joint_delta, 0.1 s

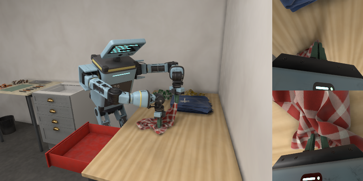R joints 97 -4 -88 56 75 -83 30, 548 52 836, 1 1 -100, -50 86 0, 19. L joints 117 44 -96 94 92 -87 -41, 537 252 965, 1 0 -100, 100 1 1, 3. Torso joints 438. Base. Camera 1352 -737 1448, -77 57 -29, 60 80 -5

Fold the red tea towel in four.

R499505500498499502494491 L500499500499501499500498 B500500500
